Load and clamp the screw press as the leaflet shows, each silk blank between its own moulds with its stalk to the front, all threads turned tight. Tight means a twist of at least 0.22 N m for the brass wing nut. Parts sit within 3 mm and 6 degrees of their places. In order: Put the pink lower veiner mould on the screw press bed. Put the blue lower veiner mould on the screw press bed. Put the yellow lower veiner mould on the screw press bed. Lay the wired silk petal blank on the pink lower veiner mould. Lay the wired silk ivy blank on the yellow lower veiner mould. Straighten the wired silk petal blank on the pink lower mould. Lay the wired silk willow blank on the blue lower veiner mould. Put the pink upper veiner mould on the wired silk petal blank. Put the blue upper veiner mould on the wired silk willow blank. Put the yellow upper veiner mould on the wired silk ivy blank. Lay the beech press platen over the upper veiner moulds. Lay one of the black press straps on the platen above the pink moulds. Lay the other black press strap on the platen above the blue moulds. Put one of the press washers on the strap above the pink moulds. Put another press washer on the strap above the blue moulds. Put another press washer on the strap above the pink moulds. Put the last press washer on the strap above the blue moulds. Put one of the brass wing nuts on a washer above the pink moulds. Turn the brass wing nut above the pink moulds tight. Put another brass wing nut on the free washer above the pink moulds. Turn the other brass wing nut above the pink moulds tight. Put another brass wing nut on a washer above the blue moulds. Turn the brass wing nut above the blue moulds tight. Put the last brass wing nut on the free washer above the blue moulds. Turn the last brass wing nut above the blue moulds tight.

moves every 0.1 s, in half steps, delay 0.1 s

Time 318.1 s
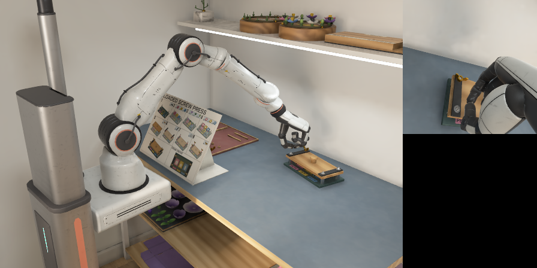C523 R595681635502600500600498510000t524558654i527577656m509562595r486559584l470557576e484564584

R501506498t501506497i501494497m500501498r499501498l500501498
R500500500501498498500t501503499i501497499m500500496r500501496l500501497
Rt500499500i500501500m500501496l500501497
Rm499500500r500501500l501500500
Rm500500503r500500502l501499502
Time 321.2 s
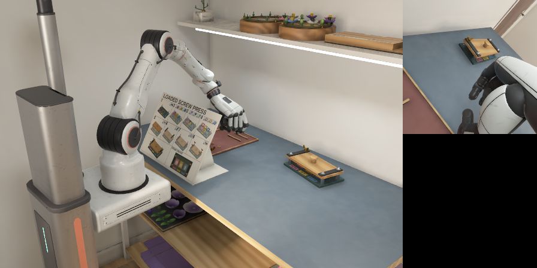C523 R530677675504600499583496444010t524545655i525590657m508561605r486557594l470556585e456564610

R407502554499530504500
R407502554500528503500
R409508553500526503500
R415524548500524503500
R426542542500522503500
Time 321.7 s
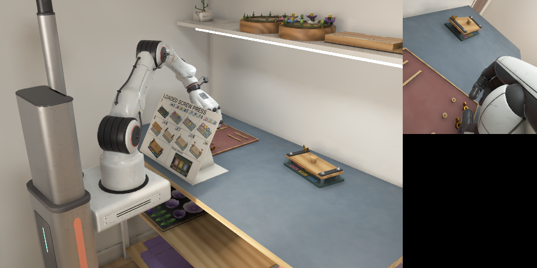C523 R505677690503600498564496423010t524545655i525590657m508561605r486557594l470556585e449575623

R452556527500516503500
R475558513502512501500
R492546503503508503500
R498530499
R500514497
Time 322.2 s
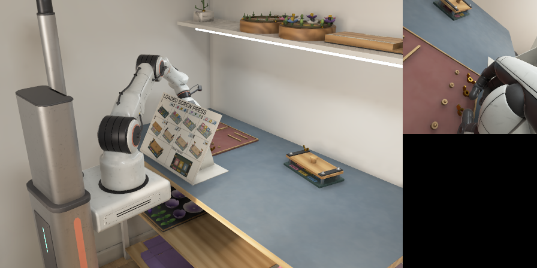C523 R494691698502600497552496415010t524545655i525590657m508561605r486557594l470556585e447590632

R500504497
R500500497500500500500
hold
hold
hold
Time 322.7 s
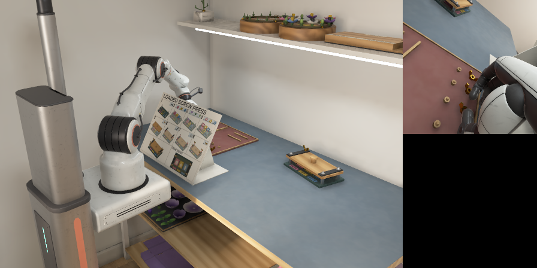C523 R494693698502600497552497414010t524545655i525590657m508561605r486557594l470556585e447591632

hold
hold
hold
R501496496
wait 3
R497508497500506500500
R494518498502510501500
R494524498502508501500
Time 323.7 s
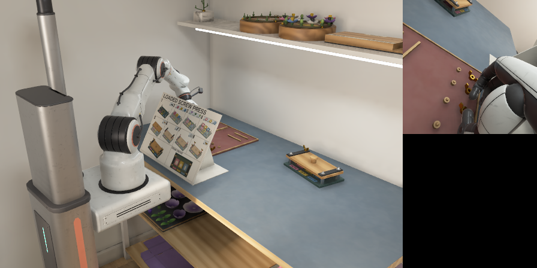C523 R493694697501600497549497413010t524545655i525590657m508561605r486557594l470556585e448593633

R497522497500504500500
R498518496
R500512497
R500506497
hold
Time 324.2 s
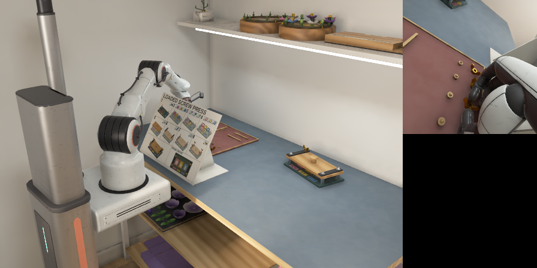C523 R493699697501600497547497412010t524545655i525590657m508561605r486557594l470556585e448596634

hold
R500496497
R501490496
R501490496
hold
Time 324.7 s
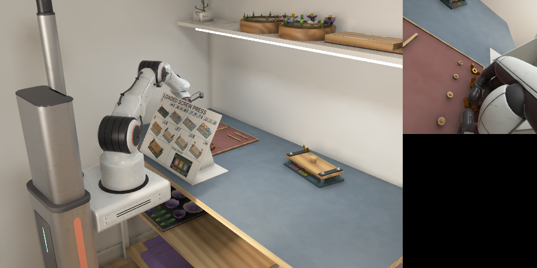C523 R493698697501600497547497412010t524545655i525590657m508561605r486557594l470556585e448595634

hold
hold
Rt500504500i500496500
hold
Rt500504500i501495500
Rt500503500i501495500
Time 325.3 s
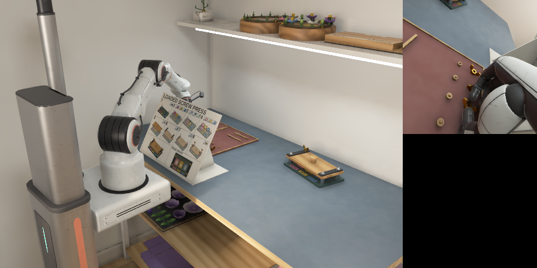C523 R493698697501600497547497412005t524548655i525587657m508561605r486557594l470556585e448595634

Ri501495500
Rt500503500i500495500
Rt500503499i500495499
Rt500504499i500495499
Rt500499499i500500499
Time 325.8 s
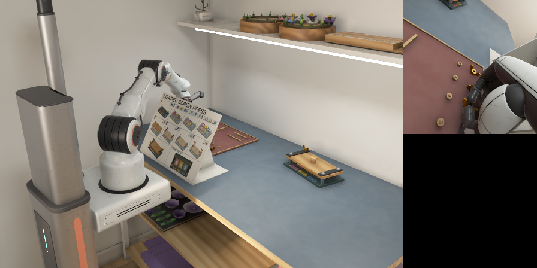C523 R493698697501600497547497412000t524551655i526581658m508561605r486557594l470556585e448595634

Rt500502499i501497498m500501499r500500499l500500499
Rt500505497i501494496m500500496r500500496l500500496
Rt501507497i501492496m500500495l501500496
R500494497t501506498i501493497m500500495r500500496l501501496
R500488497t500504498i501495498m500500495r500500496l501501496
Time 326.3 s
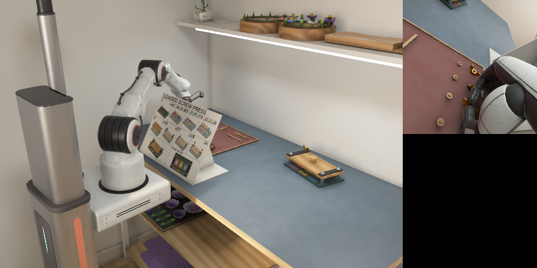C523 R493698697501600497547497412000t525551655i526581657m509562600r486557590l470556581e448595634

R500480497t500503498i501496498m500500496r500500496
R500472497m500500496r500501496l500500497
R500474497m500500496r500501496l500501497
R500484497m500501496
Rr499502498l500501498
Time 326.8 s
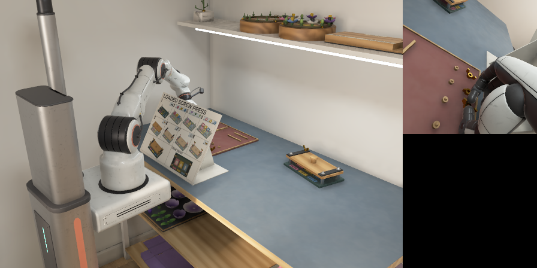C523 R493693697501600497547497412000t525551654i526580657m509562594r486557584l470558576e448592633

R498498499500502500500
hold
hold
hold
R504482495500498500500
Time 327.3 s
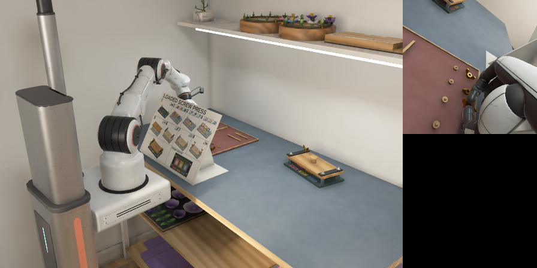C523 R493693697501600497546497411000t525551654i526580657m509563592r486559583l469558575e448592633

R511466491500496500500
R534462476502492501500r500501499
R558472461500488500500t500505498i500495498m500501499r500501498l500501499
R579478449500484500500t500504498i500496498
R584484446500480500500t500505498i501495498m500501499r500501498
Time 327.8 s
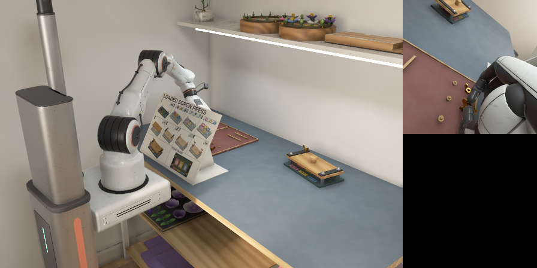C523 R502686692501600498553497415000t525551654i526580657m509563592r486560582l469559574e450584628

R588486444498476499500m500500498l500500499
R590486443498474499500t500506498i501494497r500501498
R587486443498474499500t500507497i501493496
R587488443500474497500i501492496l501500499
R588488444500472497500
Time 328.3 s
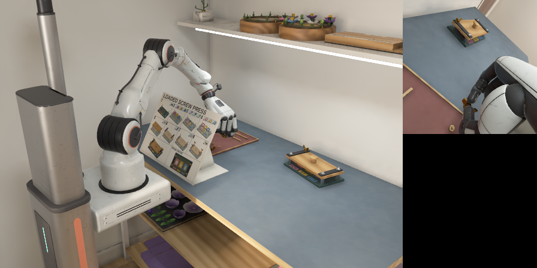C523 R526683677501600497571498430000t524551655i526580657m509563590r486561580l469559573e458572617

R590486443501472498500m500501499
R590486443501472498500
R590488443500472497500
R590488443500470497500
R590488443500470497500
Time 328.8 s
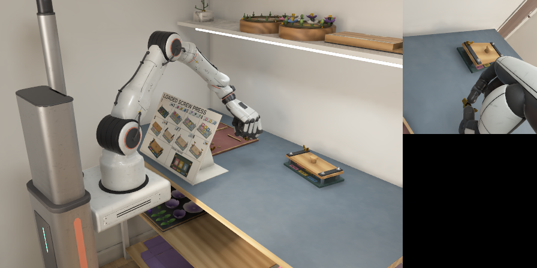C523 R554680660501600498589498455000t524551655i526580657m509564589r486561580l469559572e466563602

R587488443500472497500
R588488444501474498500
R590488443501476498500
R590488443503476497500
R586490445503478497500
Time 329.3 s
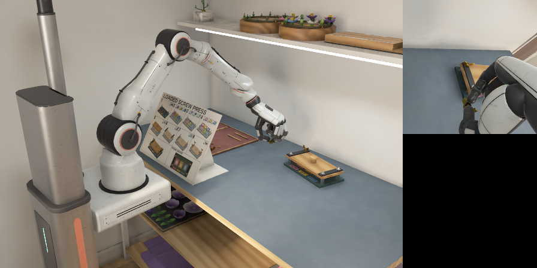C523 R578677645501600499598498479000t524551655i526580657m509564589r486561580l469559572e475561592

R581494446501480496500
R571504456500484497500
R554514465501488498500
R534520479
R514522491500498497500
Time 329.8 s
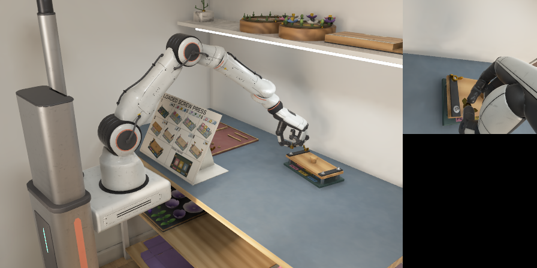C523 R594679635502600499600498492000t524551655i526580657m509564589r486561580l469559572e482564587

R501514498500498497500
Rt500505498i501495497r499501499
R498500499t500503499i501496498m500499501r499501500
Rm500499502r500500501l501500501
Rm500499503r500499502
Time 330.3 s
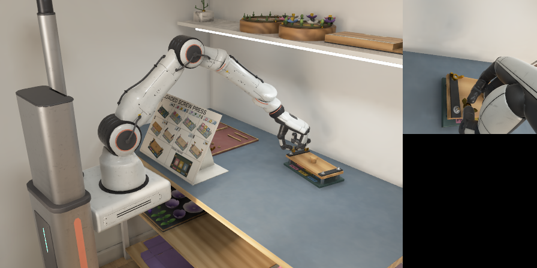C523 R595682634503600499600497493000t524551655i526580657m509564590r486561580l469559573e484565587

Rl501499502
hold
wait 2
R497498500
hold
hold
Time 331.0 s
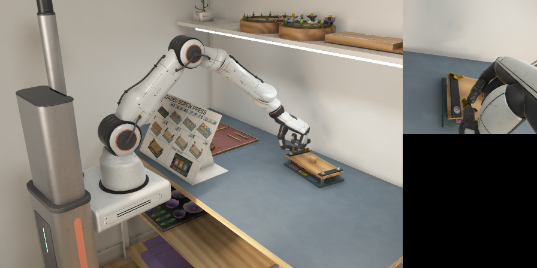C523 R595682635503600499600497493000t524551655i526580657m509563592r486560582l469558574e484565587

hold
R495498506
R491500513
R490500515
R492502512
R495502506
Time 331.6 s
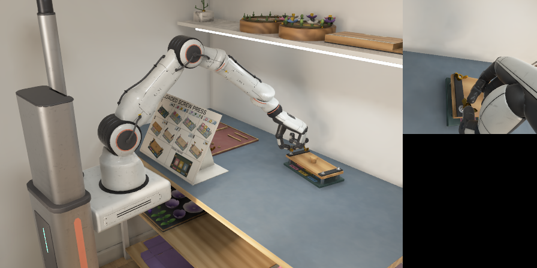C523 R593682637503600499600497493000t524551655i526580657m509563592r486560582l469558574e483565588

R497504500
R498502499
R501502498
R503502497
R500502497
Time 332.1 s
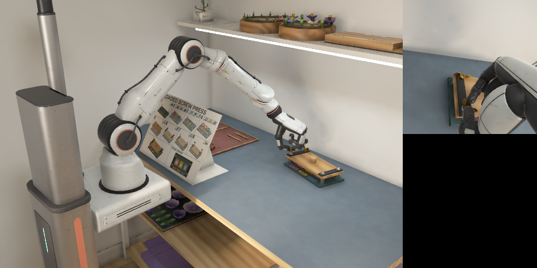C523 R594684638503600499600497493000t524551655i526580657m509563592r486560582l469558574e484566589

R498502499
hold
R498500499
Rr500500501
Rm500500501
hold
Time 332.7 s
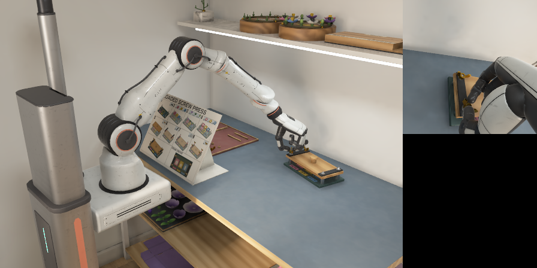C523 R594684638503600499600497493000t524551655i526580657m509563592r486560582l469558574e484567589

Ri500497499
Rt500501500i500499500m500500499
Rt500499500i500500499
Rt500498500i500501500
Rt500497500i500502500
Rt500496500i500503500
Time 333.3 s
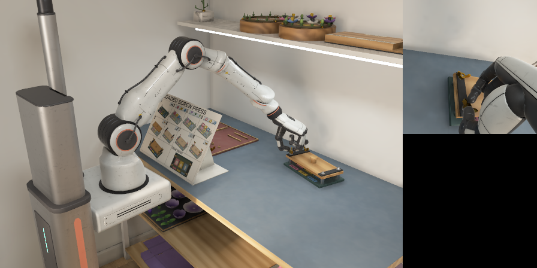C523 R594684638503600499600497493001t524550655i526581657m509563591r486560582l469558575e484567589

Rt500493500i499509499m500501505r500499503l500499502
Rt499488501i498513499m500499510
Ri498512499m500498511r500496506l501498507
Rt500494500i499507500m500499507r500496505
Rm500500504r500497505l501499505
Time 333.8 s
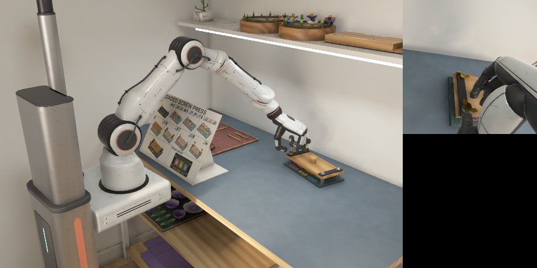C523 R594684638503600499600497493020t523537656i524595656m509562602r486557587l469556579e484567589

Rm500500503r500500503l500500503
Rm500500502r500501502l500500503
Rr500501502
R496498499r500501502
R493496496501502498500r500501502
R488492492
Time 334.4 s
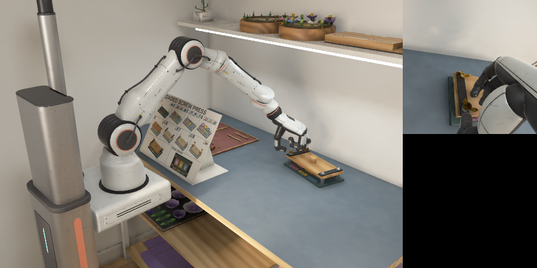C523 R593684638503600499600497493021t524537655i524597657m509562605r486556593l469556585e484566589

R482492484501500498500
R477496477
R470498479
R467498487
R466500499
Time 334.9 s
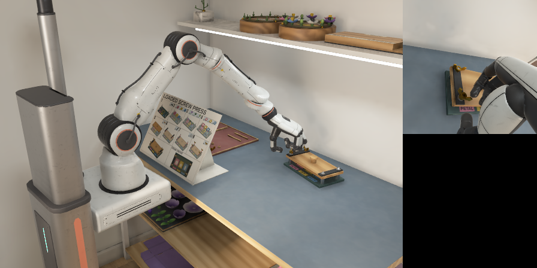C523 R587683633504600501600496492022t524537655i524598657m509562605r486557594l469556585e479561586

R467502511
R473500522
R482500530i500497499
R495500533
R505500534
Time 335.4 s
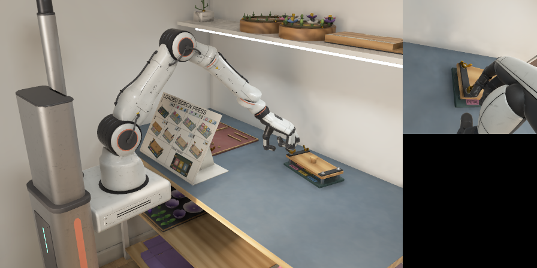C523 R581683638504600500600496492022t524536655i524597656m509562605r486557594l469556585e477560587

R518500529i500498500
R525502520
R532502506i500501501
R534502495500500500500
R531502482i499503502
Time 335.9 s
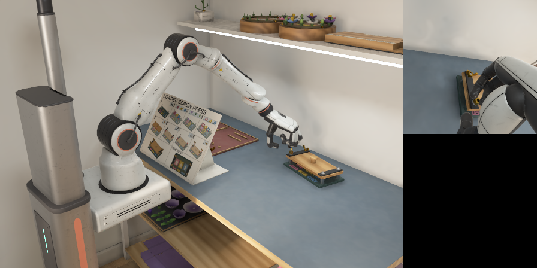C523 R588683644504600500600496492020t524537655i525593655m509562605r486557594l469556585e481565591

R524502473i499504502
R512500465i499504502
R501498466i499504502
R498498477
R498500487i499502500
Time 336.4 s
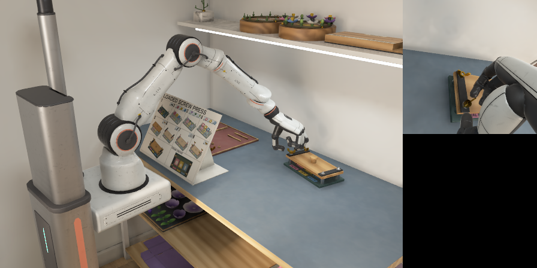C523 R591684637504600500600496492022t524537655i524598658m509562605r486557594l469556585e482564588

hold
hold
Ri500499500
Ri500499499
R497498497i500498499
R486498488i500498499
